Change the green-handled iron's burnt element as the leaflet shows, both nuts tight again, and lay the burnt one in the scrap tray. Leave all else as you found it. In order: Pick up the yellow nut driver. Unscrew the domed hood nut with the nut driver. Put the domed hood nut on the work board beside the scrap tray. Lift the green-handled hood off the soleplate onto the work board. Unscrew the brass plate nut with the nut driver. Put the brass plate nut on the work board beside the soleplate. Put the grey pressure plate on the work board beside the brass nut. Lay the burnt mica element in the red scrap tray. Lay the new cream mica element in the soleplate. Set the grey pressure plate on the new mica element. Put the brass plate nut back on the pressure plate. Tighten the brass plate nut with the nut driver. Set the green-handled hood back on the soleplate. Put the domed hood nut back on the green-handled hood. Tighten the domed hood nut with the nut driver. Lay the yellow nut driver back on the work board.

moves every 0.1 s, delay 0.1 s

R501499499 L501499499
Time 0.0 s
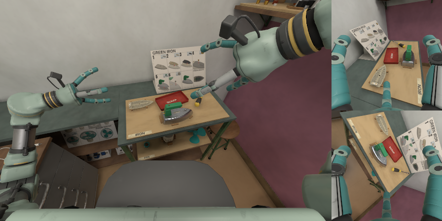C548 R530542320459573555565481573142t500418647i571541647m429541647e612535301 L430572348583507555553460425142t500582647i571459647m429459647e378610260

B503496503
B509485510
L502498500 B517471519
B524461526
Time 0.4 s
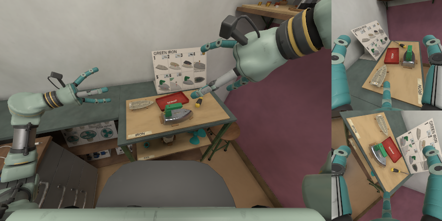C548 R531542320460573555565481573142t500418647i571541647m429541647e614535300 L431572349583506555552460425142t500582647i571459647m429459647e379610262

B528456529
R504500501 B528456529
B524463525
B516475517
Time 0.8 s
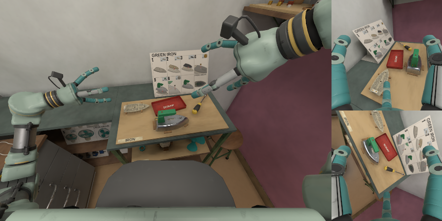C548 R530543320459573554566482573142t500418647i571541647m429541647e610536297 L430572349583508555553460425142t500582647i571459647m429459647e374610260

B507489507
hold
B500500500
B500499501
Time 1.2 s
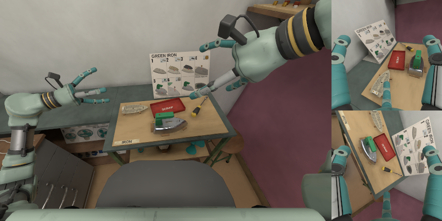C548 R529542319459573555565481573142t500418647i571541647m429541647e611534301 L429572348583507555553460425142t500582647i571459647m429459647e377610259

B501497502
B502496502
B503495503
B504495503
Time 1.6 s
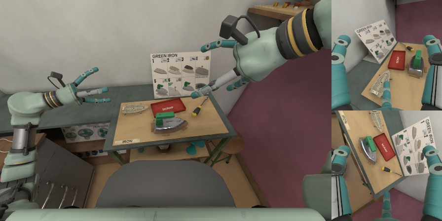C548 R531542320459573555565482573142t500418647i571541647m429541647e612535300 L430572349583507555553460425142t500582647i571459647m429459647e377610260

B504495504
B504494504
B504493505
B504492505
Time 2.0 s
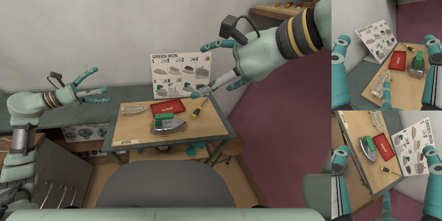C548 R530542320459573555565481573142t500418647i571541647m429541647e612535300 L430572348583507555553460425142t500582647i571459647m429459647e378610260

B504492505
B505492505
B506492506
B506491506
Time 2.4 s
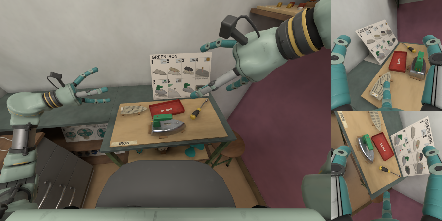C548 R530542320459573555565481573142t500418647i571541647m429541647e612535300 L430572349583507555553460425142t500582647i571459647m429459647e377610260

B505491506
B505491506
B506490506
B506490506
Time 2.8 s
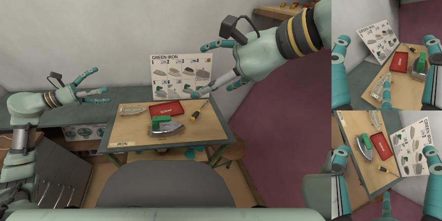C548 R530542320459573555565482573142t500418647i571541647m429541647e612535300 L430572348583507555553460425142t500582647i571459647m429459647e377610260

B505491507
B505491506
B506491506
B506491506
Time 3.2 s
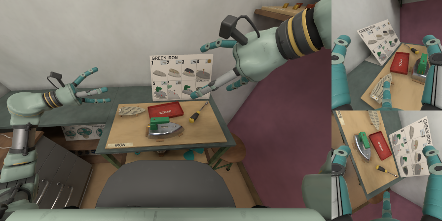C548 R530542320459573555565482573142t500418647i571541647m429541647e612535300 L430572348583507555553460425142t500582647i571459647m429459647e377610260

B505492506
L501499499 B504492505
B504493504
B504493504
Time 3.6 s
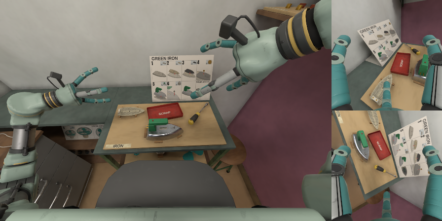C548 R530542320459573555565482573142t500418647i571541647m429541647e612535300 L430572348583507555553460425142t500582647i571459647m429459647e377610260

B504494504
B504494504
B503495504
B502496503
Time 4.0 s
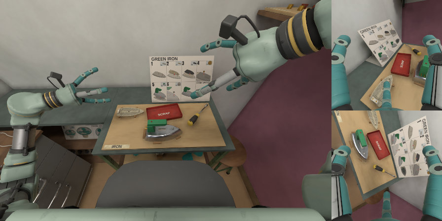C548 R530542320459573555565481573142t500418647i571541647m429541647e612535300 L430572348583507555553460425142t500582647i571459647m429459647e377610260

B502497502
B502497502
hold
hold
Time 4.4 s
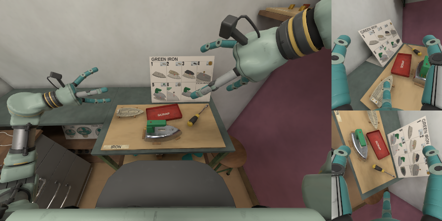C548 R530542320459573555565481573142t500418647i571541647m429541647e612535301 L430572348583507555553460425142t500582647i571459647m429459647e378610260

hold
hold
hold
hold
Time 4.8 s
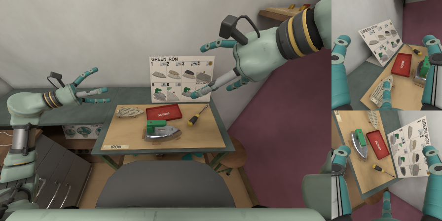C548 R530542320459573555565481573142t500418647i571541647m429541647e612535301 L430572348583507555553460425142t500582647i571459647m429459647e378610260

hold
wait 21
R502506502496504501500t500507500i494496500m506496500 L504502499494504503500t500492500i493504500m507504500
R504513507490508503500t500512500i490494500m510494500 L508505499488509507500t500488500i489506500m511506500
R506524513484514504500t500511500i490494500m510494500 L513509500480512513500t500489500i490506500m510506500
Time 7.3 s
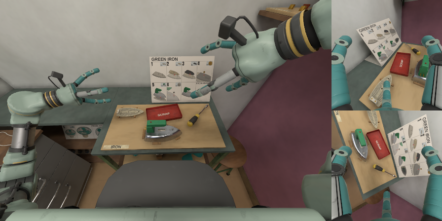C548 R531543320460574554567484572139t500422647i567539647m433539647e612535301 L431573348585511552551458425139t500577647i567461647m433461647e377609261

R507532518479518505500t500509499i491495499m509495499 L517513501474512519500t500491500i491505500m509505500
R508540522475524505500t500506500i491495500m509495500 L519515500472506526500t500494500i490506500m510506500
R509544525473528505500t500505500i490495500m510495500 L520516498473499531500t500495500i490506500m510506500e493447540
R510546525473532504500t500506500i490494500m510494500 L521516497478489534500t500495500i491505500m509506500e501456538
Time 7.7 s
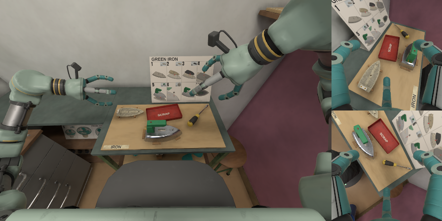C548 R533556327467585540584507554112t500434647i555531647m445531647e612542302 L437579348582546532555449434111t500565647i554469647m446469647e370592271

R511546525474533502500t500507500i490494500m510494500 L521516497484482534500t500493500i490506500m510506500e508462539
R510546524476535500500t500508500i490494500m510494500 L521515496490475533500t500492500i490506500m510506500e513468538
R509546525478536498500t500508500i490494500m510494500 L521515496495470530500t500492500i490506499m510505499e519472540
R509546525481537497500t500508500i490494500m510494500 L519513497501468526500t500492500i490506494m510506494e524476540
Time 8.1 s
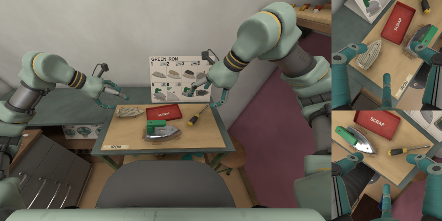C548 R537574336478595521597520509088t500443647i543525647m457525647e609551305 L443587347546582535586468460088t500557647i543476647m457476647e371577285

R509546525483538495500t500508500i491495500m509495500 L518512498505468521500t500491500i489506490m511506490e527474539
R509546524486539493500t500508500i495498500m505497500e484513510 L514509498506474515500t500492499i489506487m511506487e523473532
R508545523488538492500t500511500i496498500m504498500e483508511 L510505498505481510500t500489494i490505491m510505491e519474524
R507547519491532492500t500508500i499499500m501500500e485511509 L504503498503490506500t500488490i491505495m509505495e510484513
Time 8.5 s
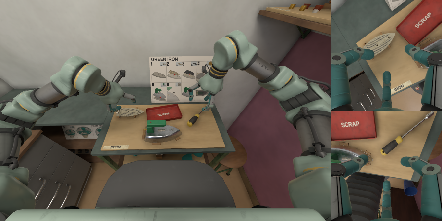C548 R540592345492599507590511458067t500453647i534520647m466519647e603558309 L448592347509587549600493495059t500547646i528484635m472484635e380567298

R505548515494525494500t500508499i487492497m513493497 Lt500488489i491505499m509505499
R503550508497515496500t500503500i499499500m501500500 Lt500488491i495503500m505503500
R501548503t500507499i493496498m507496498 L500499499500500500500t500491495i496503500m504503500
R500539499t500502500i505503501m495503501 Lt500493498i497502500m503502500
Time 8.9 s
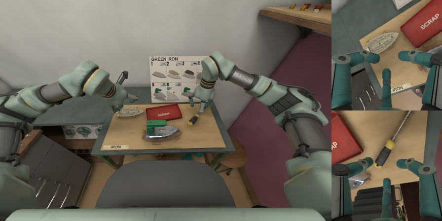C548 R543611351500600500574500433052t500462646i528516646m472516646e600564311 L449593347503586551600497501035t500530634i520488633m480488633e382563301

R500528499 Lt500495500
R500515499i505503501 Lt500495500
Lt500494500
Lt500496498i496502498m504502498
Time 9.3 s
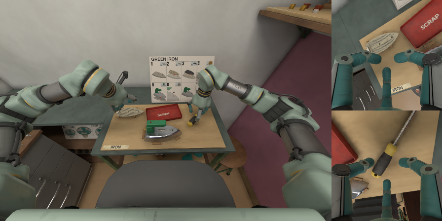C548 R542621351500600500574500433056t500464646i531518647m469518647e599571310 L449592347502586551600497501026t500523633i517490633m483490633e382563301

Lt500497500i499500500m500500499
Lt500499500i501500500m499500500
Li502499501
hold
R501498498 L501498498
R501497498 L501498497
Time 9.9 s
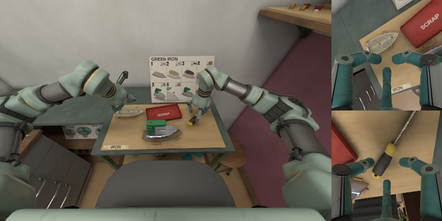C548 R542621351500600500574500433057t500464646i532518647m469518647e599572310 L449593347503586551600497501024t500520633i517490633m483491632e382563301

hold
hold
hold
R499509497
R498520495
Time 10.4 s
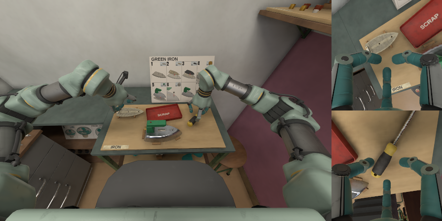C548 R543620351500600500574500433057t500464646i532518647m469518647e599571310 L449592347503586551600497501024t500520633i517490633m483490632e382563301

R498527494499500500500
R498525496e498511498
R499521497
R500517498
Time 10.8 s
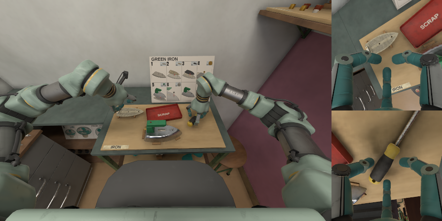C548 R542629349500600499574500433057t500464646i532518647m469518647e599576308 L449592347503586551600497501024t500520633i517490633m483490632e382563301

R500511499
hold
Rt500503500i497498500m504497500
Rt500511500i490494500m510493500
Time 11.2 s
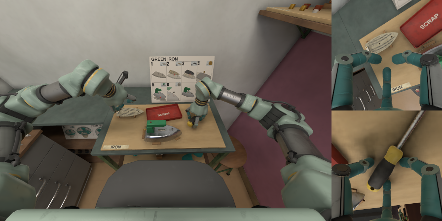C548 R542633349500600499574500433057t500464646i532519646m469519646e599578308 L449592347503586551600497501024t500520633i517490633m483490632e383563302

Rt500511500
Rt500511500i490494500m510494500
Rt500498500i490494500m511493500
Rt500502499i499499499m504497498
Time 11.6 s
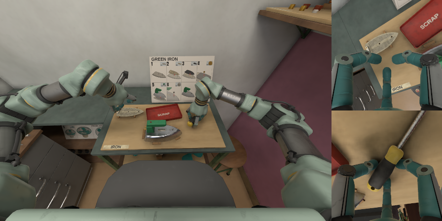C548 R542633349500600499574500433041t500472647i523514647m474516647e599578308 L449592347503586551600497501024t500520633i517490633m483490632e383563302

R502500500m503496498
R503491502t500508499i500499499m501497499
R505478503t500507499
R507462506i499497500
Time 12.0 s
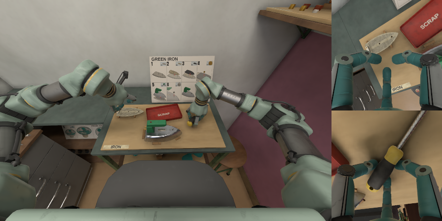C548 R542633349500600499574500433037t500472647i521513646m478514646e599577308 L449592347503586551600497501024t500520633i517490633m483490632e383563302

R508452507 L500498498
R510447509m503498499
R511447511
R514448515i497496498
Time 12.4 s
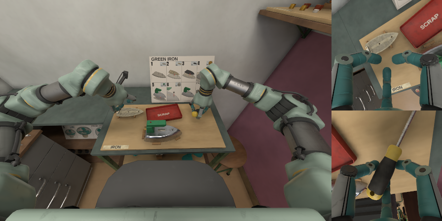C548 R545618352500600500574500433033t500475647i522513647m479511646e600567310 L449592347503586551600497501024t500520633i517490633m483490632e382563301

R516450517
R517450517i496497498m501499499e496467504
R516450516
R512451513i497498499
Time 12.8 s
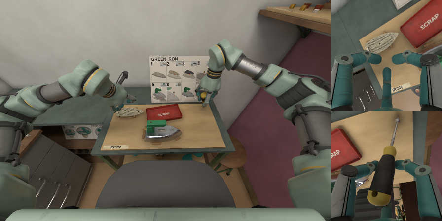C548 R550599358500600499574500433031t500476646i521512646m481511646e601553311 L449592347503586551600497501024t500520633i517490633m483490632e382563301

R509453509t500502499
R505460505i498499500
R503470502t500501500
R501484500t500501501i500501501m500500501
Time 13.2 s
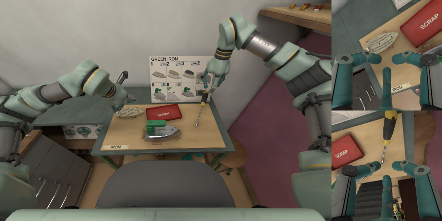C548 R554582363500600499574500433027t500478645i519510645m481511645e599541311 L449592347503586551600497501024t500520633i517490633m483490632e382563301

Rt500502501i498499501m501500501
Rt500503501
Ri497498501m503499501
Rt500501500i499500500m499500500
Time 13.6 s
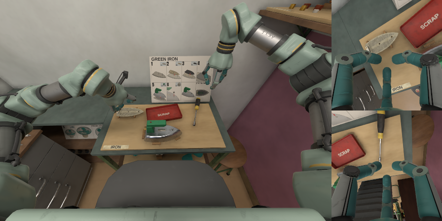C548 R554579363500600499574500433024t500480646i517510646m482511646e598538311 L449592347503586551600497501024t500520633i517490633m483490632e382563301

Rt500503499i496498499m503498499
Rt500501500i499500500m502499500
R500501499500505500500t500499501i501501501m501500501
R499505500500513500500t500491501i508504501m494504501
R498510502500525500500t500485500i514508500m487507500
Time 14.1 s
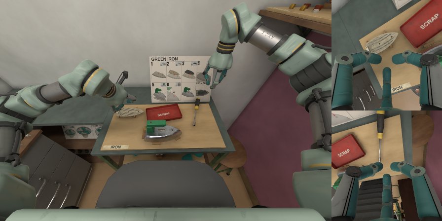C548 R554579363500600499573500432020t500482647i515509647m484509646e598538311 L449592347503586551600497501024t500520633i517490633m483490632e382563301

R496516503500536500500t500484500i514508500m486508500
R495519504500544500500
R495521504500548500500i505503500m495503500e494520505
R495522504501550500500e494516505
